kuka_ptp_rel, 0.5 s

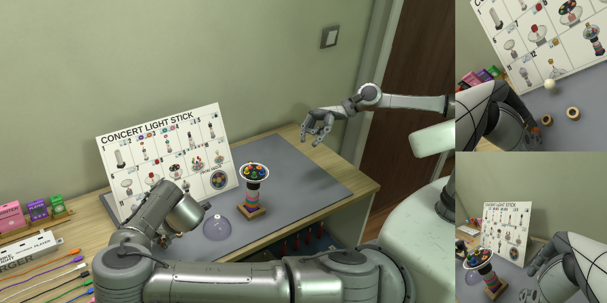R joints 52 81 -57 101 -51 36 -172, 591 -216 214, -20 68 -71, 96 27 0, 11, tips 15 31 134, 16 71 135, 7 47 80, -11 43 71. L joints 68 71 -78 106 -133 62 -100, 633 316 40, 4 1 -100, -96 -28 -4, 0, tips 17 -38 134, 18 -61 135, 7 -47 76, -11 -44 68. Torso joints 646. Base. Camera -137 686 986, 64 -50 -59, -60 -80 3

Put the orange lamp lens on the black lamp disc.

R: PTP_REL {A1 0.04, A2 -0.05, A3 -0.02, A4 -0.06, A5 -0.02, A6 0.03, A7 0.02}
R: GRIP(11.1)
L: PTP_REL {A1 8.27, A2 4.45, A3 4.11, A4 2.37, A5 10.60, A6 8.16, A7 -4.23}
L: SET_middle({middle_x 0.1, middle_y -0.2, middle_z -4.3})
L: SET_ring({ring_x 0.0, ring_y -1.2, ring_z -4.4})
